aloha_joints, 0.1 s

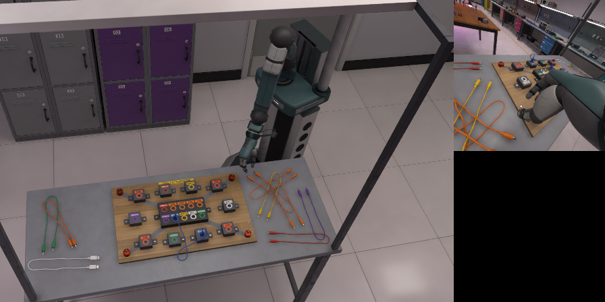R joints -35 31 132 -27 29, 443 309 125, -3 34 -94, 97 22 5, 16, tips 15 25 124, 15 69 126, 6 44 74. Torso joints 744. Base. Camera 1409 1263 1846, -42 -48 -77, -83 55 10
[-0.618, 0.544, 2.302, -0.466, 0.507, 0.17, 0.015, 0.025, 0.124, 0.015, 0.069, 0.126, 0.006, 0.044, 0.074, 0.744, 0.000, 0.000, 0.000]

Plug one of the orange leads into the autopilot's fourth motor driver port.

[-0.652, 0.600, 2.360, -0.518, 0.420, 0.17, 0.015, 0.025, 0.124, 0.015, 0.069, 0.126, 0.006, 0.044, 0.074, 0.744, 0.000, 0.000, 0.000]
